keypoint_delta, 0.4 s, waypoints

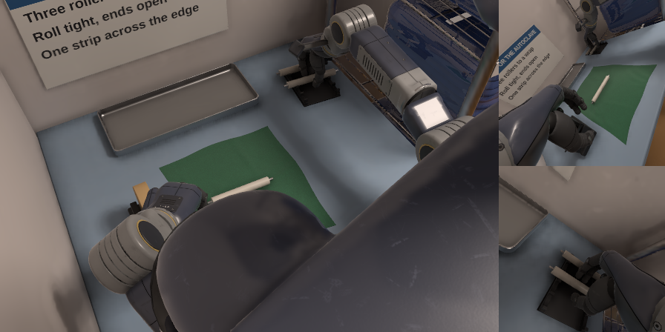R 119 767 872, 0 100 0, -36 0 93, 26, tips 15 26 124, 24 68 125, 6 67 125, -10 40 66, -21 39 60. L -112 670 412, 2 98 18, -16 18 -97, 40, tips 15 -19 124, 23 -74 125, 6 -74 125, -10 -40 66, -22 -39 59. Base. Camera 1643, -3 78 62, 100 3 0

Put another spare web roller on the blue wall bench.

R500500500497501508503501493t500503500i500497500m500496500l500500500 L500500500499501496500500505t500500500i500500500m500500500r500500500l500500500 B500500500
